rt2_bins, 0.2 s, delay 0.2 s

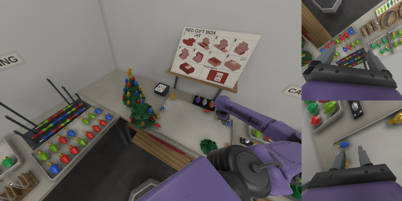R 217 -703 84, -32 -43 -85, -36 88 -31, 40. L 475 401 424, 0 0 -100, 21 98 0, 94. Base. Head -28 46. Camera 121 -38 709, 61 -33 -72, -47 -88 0

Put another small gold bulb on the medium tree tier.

0 112 140 128 133 103 91 147 128 128 128 128 128 128 0 128 128 128 128 128
